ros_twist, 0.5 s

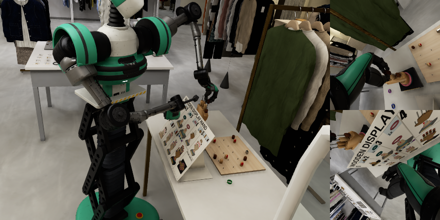R 99 292 260, -88 46 -12, 22 18 -96, 28, tips 15 25 124, 21 69 125, 4 68 125, -12 69 122, -28 71 109. L 170 554 248, -20 11 -97, -32 -95 -4, 10, tips 15 -34 124, 24 -60 125, 6 -58 125, -10 -43 56, -22 -42 51. Base. Camera 909 -697 937, -57 67 -48, 72 69 10

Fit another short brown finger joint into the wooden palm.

right_twist: {linear: {x: 0.000, y: 0.000, z: 0.000}, angular: {x: 0.00, y: 0.00, z: 0.00}}
right_gripper: {position: 0.028}
right_thumb: {thumb_x: 0.000, thumb_y: 0.000, thumb_z: 0.000}
right_index: {index_x: 0.000, index_y: 0.000, index_z: 0.000}
right_middle: {middle_x: 0.000, middle_y: 0.000, middle_z: 0.000}
right_ring: {ring_x: 0.000, ring_y: 0.000, ring_z: 0.000}
right_little: {little_x: 0.000, little_y: 0.000, little_z: 0.000}
left_twist: {linear: {x: -0.002, y: 0.000, z: -0.012}, angular: {x: -0.04, y: -0.04, z: 0.00}}
left_gripper: {position: 0.000}
left_thumb: {thumb_x: 0.000, thumb_y: 0.000, thumb_z: 0.000}
left_index: {index_x: 0.000, index_y: 0.000, index_z: 0.000}
left_middle: {middle_x: 0.000, middle_y: 0.000, middle_z: 0.000}
left_ring: {ring_x: 0.000, ring_y: 0.000, ring_z: 0.000}
left_little: {little_x: 0.000, little_y: 0.000, little_z: 0.000}
cmd_vel: {linear: {x: 0.000, y: 0.000}, angular: {z: 0.000}}
